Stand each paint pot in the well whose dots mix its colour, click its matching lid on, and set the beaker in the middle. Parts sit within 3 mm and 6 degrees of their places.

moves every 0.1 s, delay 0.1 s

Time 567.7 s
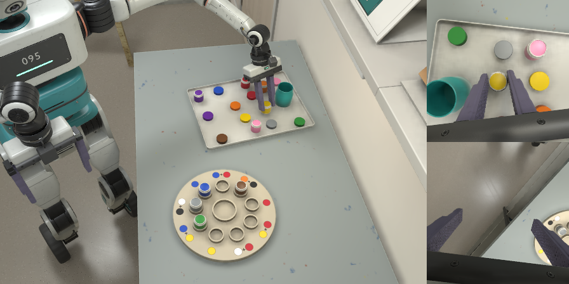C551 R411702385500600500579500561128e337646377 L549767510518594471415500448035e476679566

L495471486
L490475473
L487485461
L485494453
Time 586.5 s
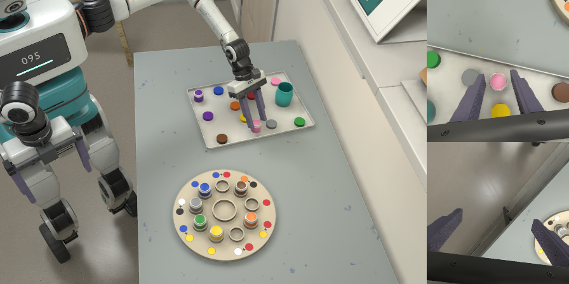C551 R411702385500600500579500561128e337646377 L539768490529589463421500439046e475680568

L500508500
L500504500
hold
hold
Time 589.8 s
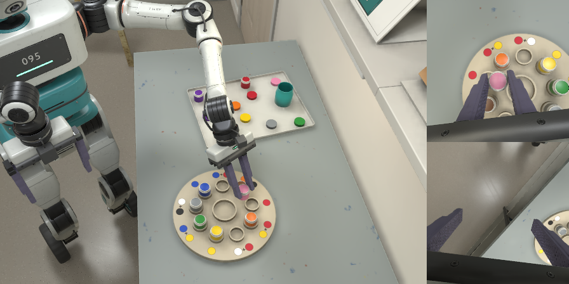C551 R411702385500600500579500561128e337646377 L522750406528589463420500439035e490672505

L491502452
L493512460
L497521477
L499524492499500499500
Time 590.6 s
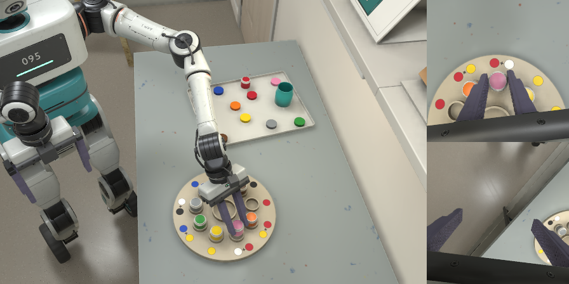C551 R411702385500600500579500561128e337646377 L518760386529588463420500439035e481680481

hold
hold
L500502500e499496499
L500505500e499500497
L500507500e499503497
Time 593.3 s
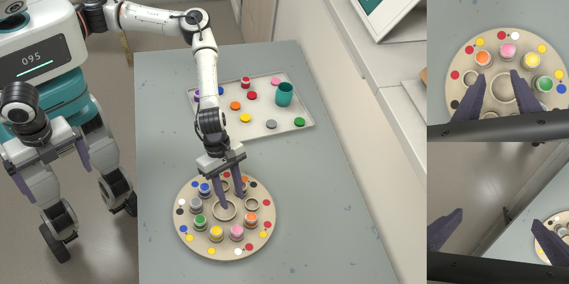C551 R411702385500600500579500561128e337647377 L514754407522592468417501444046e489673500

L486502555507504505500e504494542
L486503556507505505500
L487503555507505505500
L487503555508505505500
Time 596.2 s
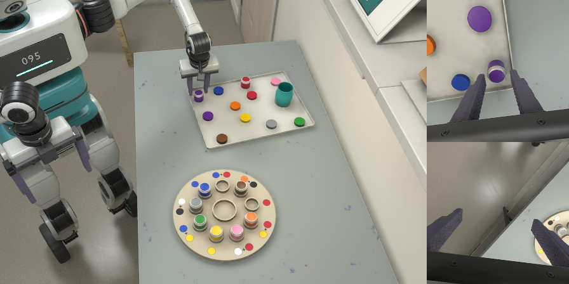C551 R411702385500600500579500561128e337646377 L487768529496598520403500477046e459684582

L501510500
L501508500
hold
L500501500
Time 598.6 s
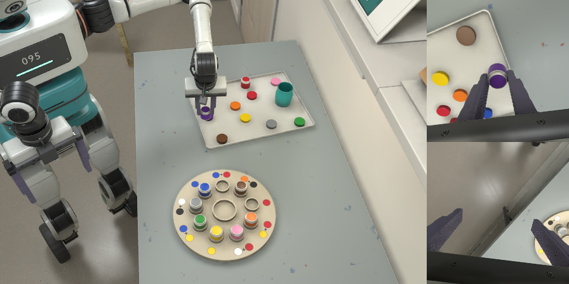C551 R411702385500600500579500561128e337646377 L495758490499598522400500497035e487673544

L512495446499508500500e513490448
L512495446499509500500
L512495447499509499500
L512496447499508499500
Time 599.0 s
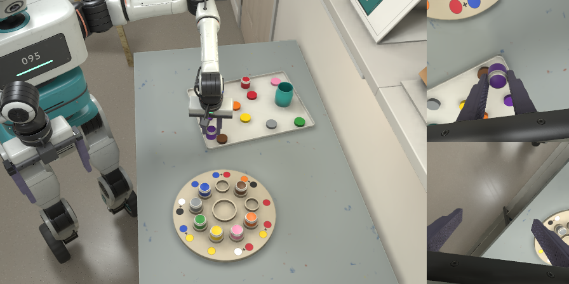C551 R411702385500600500579500561128e337646377 L499757469501598522400499508035e491670526

L512496446500508500500
L513496446500508500500
L512497450499508499500
L511500455499507499500
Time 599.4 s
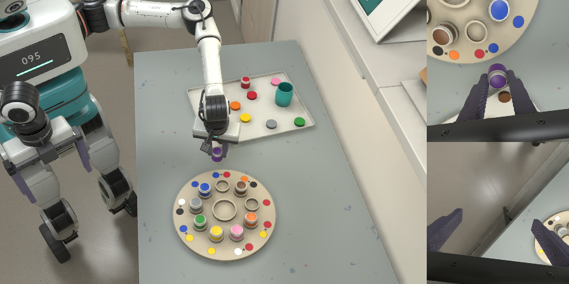C551 R411702385500600500579500561128e337646377 L504755445503598522402499520035e489671502

L508509468499505499500
L505516480499503499500
L504516491
L502511498
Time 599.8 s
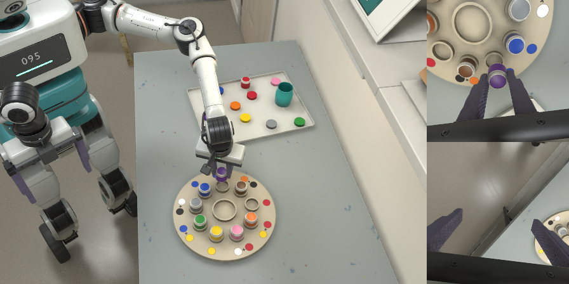C551 R411702385500600500579500561128e337646377 L507758430505598521404499528035e484675487

L501505501
hold
hold
L500503500
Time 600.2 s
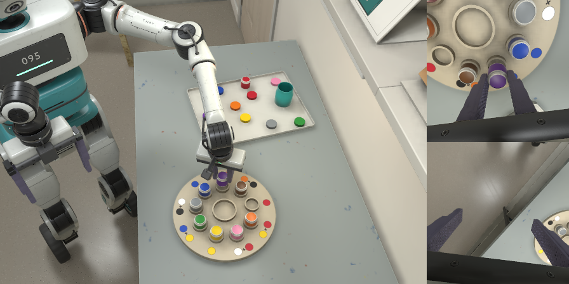C551 R411702385500600500579500561128e337646377 L508761429506598520404500528035e484676486

L501506500500501500500
L501508500
L500509500
L500510500
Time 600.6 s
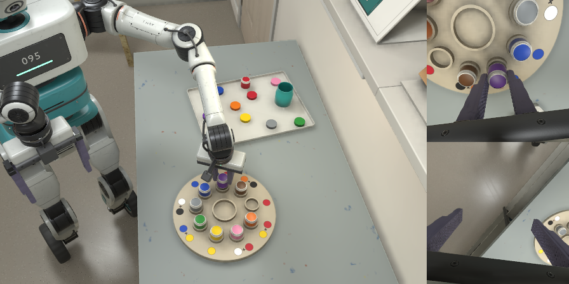C551 R411702385500600500579500561128e337646377 L508764429506598520404500529035e484678485

L500510500
L500507500
L500505500500500500510
L500502500500500500508
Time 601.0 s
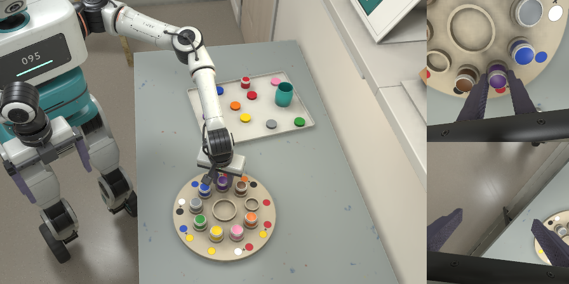C551 R411702385500600500579500561128e337646377 L508768429506598520404500529035e483680485

hold
L500500500
hold
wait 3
L500494500
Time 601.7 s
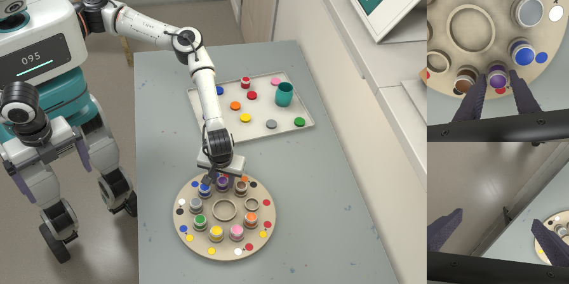C551 R411702385500600500579500561128e337646377 L508768429506598520404500529043e483680485

L500487500
Re499500500 L500478501e502485504
L501474506499500500503
L504477519498501501500
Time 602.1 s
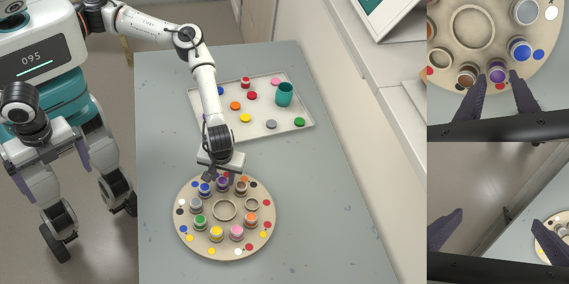C551 R411702385500600500579500561128e337646377 L508761430506598520404500529043e485674487

L506484532496501502500
L508492542495502502500
L508499548494502502500
L509502549494502502500
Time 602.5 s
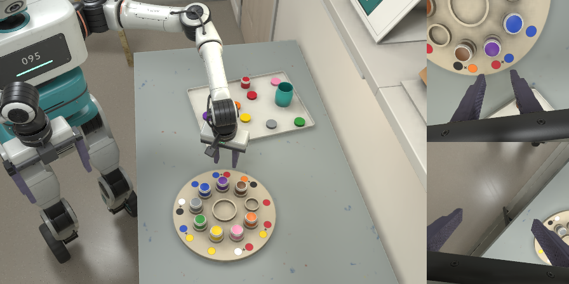C551 R411702385500600500579500561128e337646377 L510755442505599514405500531046e490671503

L509501549494503503500
L509501549494503503500
L509501549494502503500
L509501549494502502500
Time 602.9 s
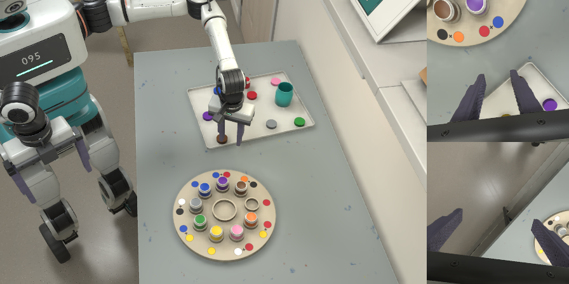C551 R411702385500600500579500561128e337646377 L515756464502600504406500535046e491672531

L509501549494502502500
L509501549494503503500
L509502549494503503500
L509502549495502503500
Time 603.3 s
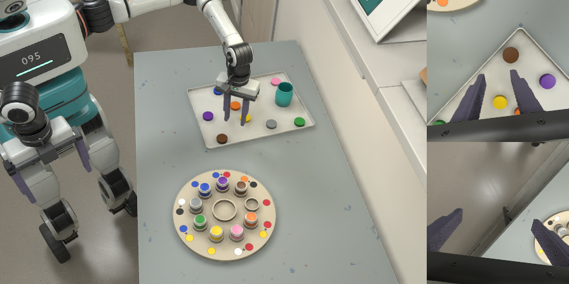C551 R411702385500600500579500561128e337646377 L519756485498600494408500538046e484676554

L509501549495502503500
L509501549494503503500
L509502549494503503500
L509502549495502502500e483509517
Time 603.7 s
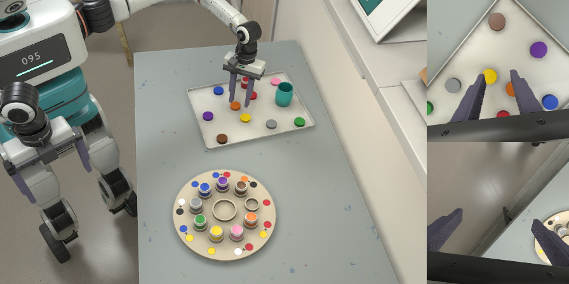C551 R411702385500600500579500561128e337646377 L524757507493599485409500542046e474679568

L509501549495502502500
L509501548494503503500
L509503548495503503500
L508506544495502503500
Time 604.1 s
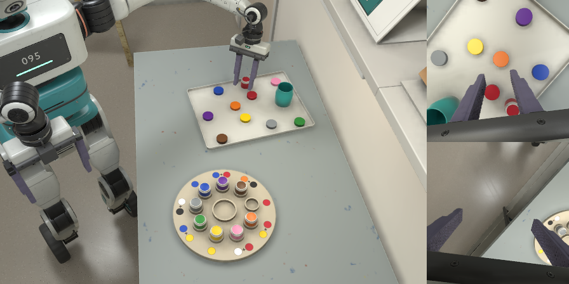C551 R411702385500600500579500561128e337646377 L528757529488596476411500545046e468682575

L506510537496502502500
L505516523498502501500
L503520512
L502516505500500500500
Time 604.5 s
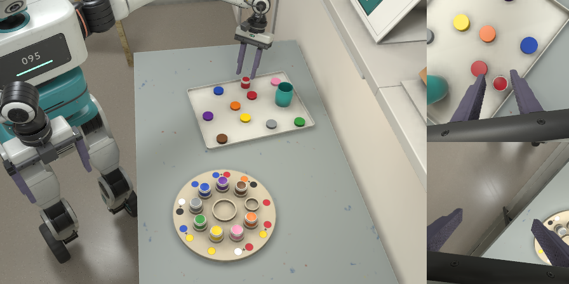C551 R411702385500600500579500561128e337646377 L531762544484594470412500548046e469682574

L500510502
L500505500
hold
hold
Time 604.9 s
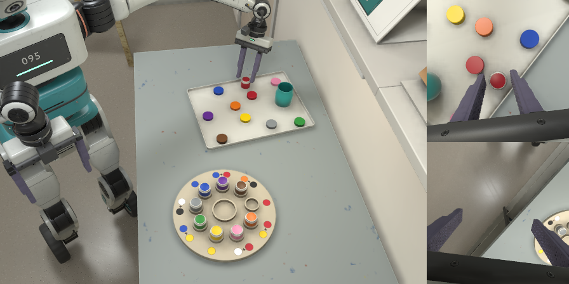C551 R411702385500600500579500561128e337646377 L531767546484594470412500548046e471681572

hold
L500505500
L500510499
L500510500
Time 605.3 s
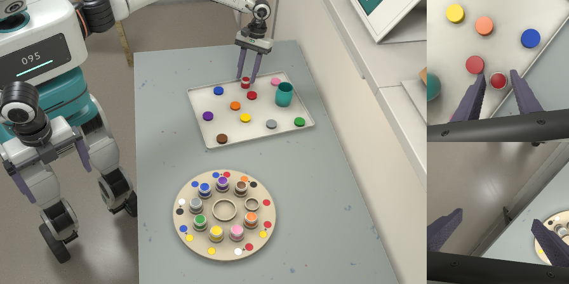C551 R411702385500600500579500561128e337646377 L531769545484594470412500548046e471681572

L500508500
L500505500
hold
hold
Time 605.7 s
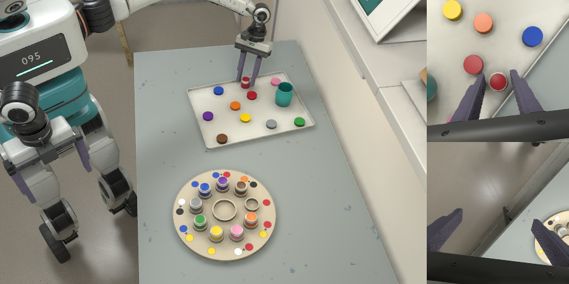C551 R411702385500600500579500561128e337646377 L531771545484594470412500548046e472681571

L500500501500500500484
hold
L500500500
hold
hold
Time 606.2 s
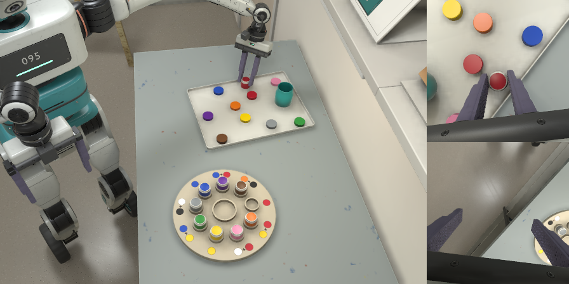C551 R411702385500600500579500561128e337646377 L531771546484594470412500548035e472681571

hold
L500493500500500500494
L500485499
L500478493500499500500
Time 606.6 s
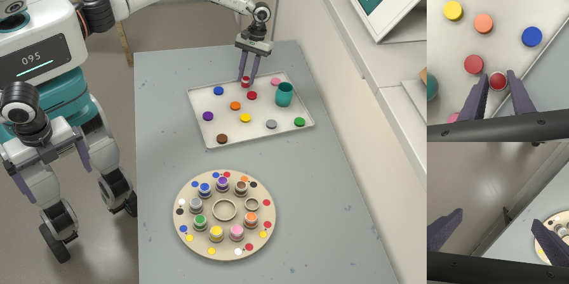C551 R411702385500600500579500561128e337646377 L532769545484594470412500548035e472681571

L500475485500498500500
L500480471500495500500
L500489457500492500500
L500494449500491500500
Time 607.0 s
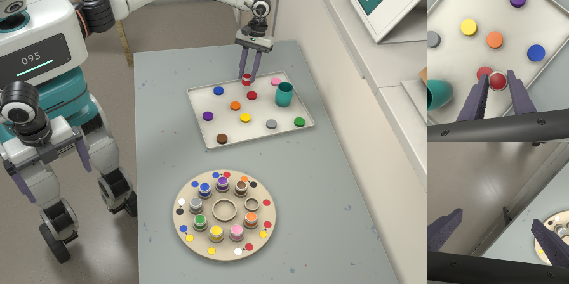C551 R411702385500600500579500561128e337646377 L531760533486594470409500541035e470681574

L500495446499491500500
L500496445499490500500
L501496445499490500500
L501496444499490500500
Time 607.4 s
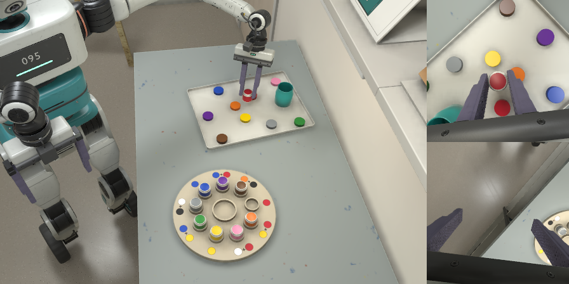C551 R411702385500600500579500561128e337646377 L531758512490594468404500529035e473680571

L500496445500490500500
L500496446500490500500
L501496445499490500500
Re499500500 L501496445499490500500e517492472
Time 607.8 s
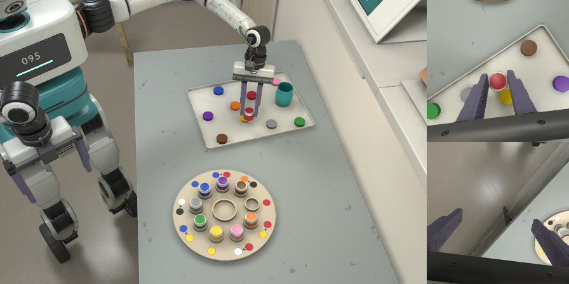C551 R411702385500600500579500561128e337646377 L531756485496594467401500512035e481678559

L501496446500490500500
L501494446500490499500
L500497446500490500500
L501496446499490500500
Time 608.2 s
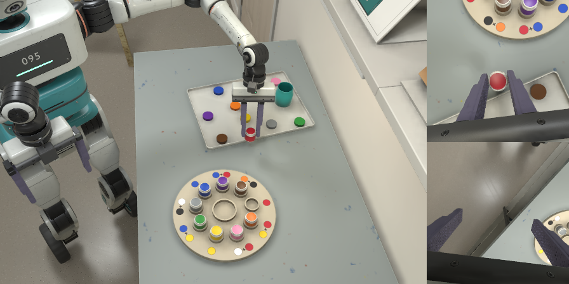C551 R411702385500600500579500561128e337646377 L530755461501594467400500497035e488674543

L501496446499490500500
L500496446500490499500
L500496445500490499500
L501496445499491499500e502494451
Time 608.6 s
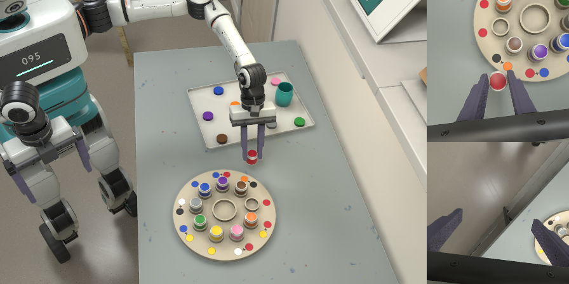C551 R411702385500600500579500561128e337646377 L530753436506594467402500482035e491672523

L501497447499491500500
L501499450500491500500
L500504456500492499500
L500513470499494499500
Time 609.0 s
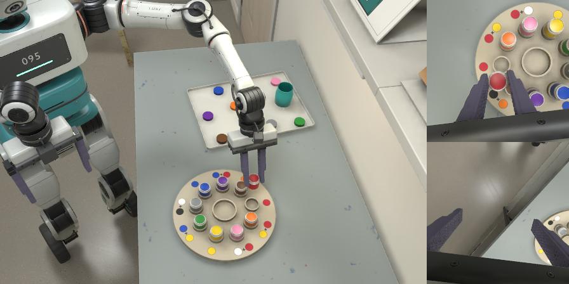C551 R411702385500600500579500561128e337646377 L530753417509594468404500471035e490672505

L501520485
L501518496
L500511499
L500505500
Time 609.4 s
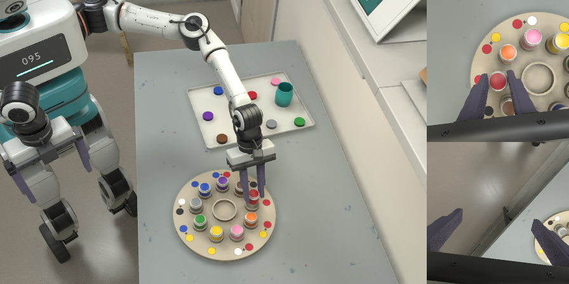C551 R411702385500600500579500561128e337646377 L530760410511594468406500467035e488676496

hold
hold
L500502501
L500505501
L500508500
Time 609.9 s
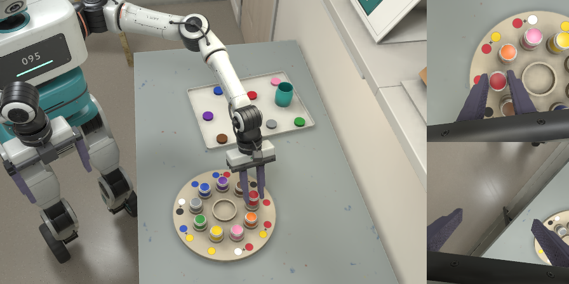C551 R411702385500600500579500561128e337646377 L530761410511594468406500467035e488677496

L500509500
L500510500
L500509500
L500507500500499500500
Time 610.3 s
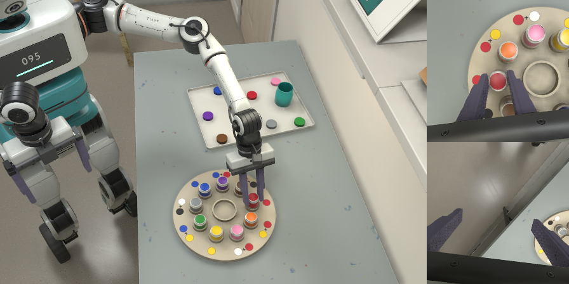C551 R411702385500600500579500561128e337646377 L530765411511594468406500467035e488679495

L500505500500499500510
L500503500500500500508
hold
hold
